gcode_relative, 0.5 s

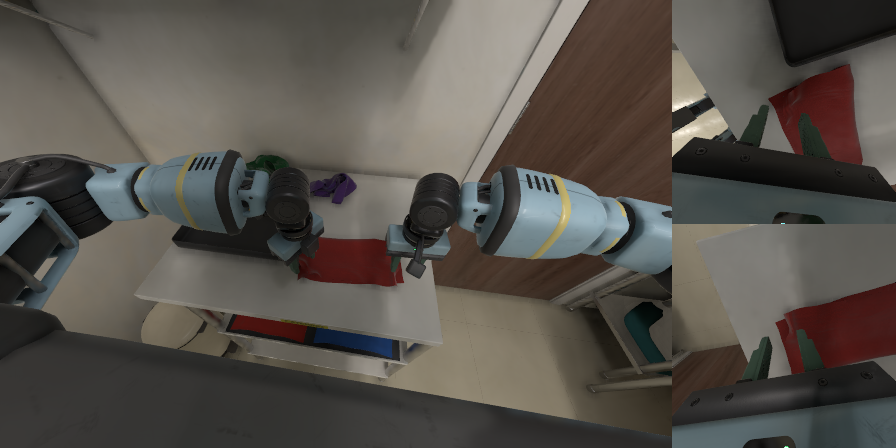R 456 -106 59, 0 0 -100, -3 100 1, 36. L 438 129 59, 1 0 -100, 86 -51 1, 43. Base. Head 8 50. Camera 176 11 518, 64 9 -76, 15 -99 0

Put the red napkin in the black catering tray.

T1 G91 G1 X1.1 Y-16.1 Z11.0
T2 G91 G1 X5.9 Y-7.8 Z11.2 A0.0 B0.0 C18.6 S45.7
